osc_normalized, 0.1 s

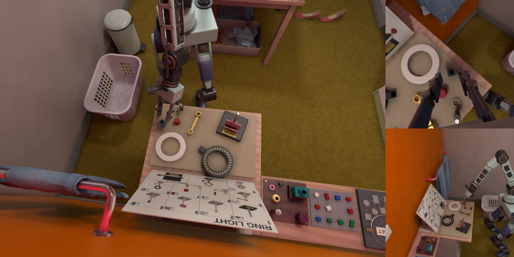R 459 -165 874, 26 -33 -91, -78 -62 0, 39. Base. Camera 831 -93 1648, -35 5 -94, 20 98 -2

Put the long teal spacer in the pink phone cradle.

[0.002, -0.001, -0.001, 0.000, 0.000, 0.000, 0.43, 0.000, 0.000, 0.000]
